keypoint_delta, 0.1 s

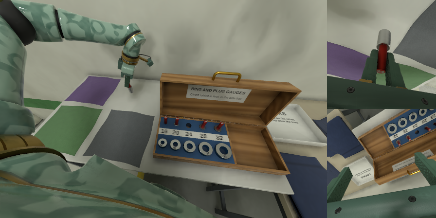R 269 -18 50, 4 99 12, -92 -1 39, 110. L -181 346 437, -34 94 -2, 3 -1 -100, 14. Base. Head 23 52. Camera 482, 0 78 62, 100 0 0

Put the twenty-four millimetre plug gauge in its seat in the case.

R500500500 L496497491498501526506501497 E500501
